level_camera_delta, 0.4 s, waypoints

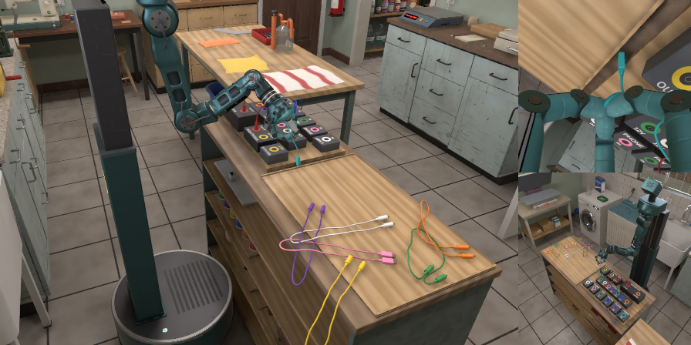R 129 707 1320, 46 89 4, -47 20 86, 0, tips 0 -5 135, 7 4 136, -8 5 137. Base. Camera 1717, 1 54 84, 100 -1 0

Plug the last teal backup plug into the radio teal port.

R545460500494507496502t500511491i483490486m517490484 B500500500
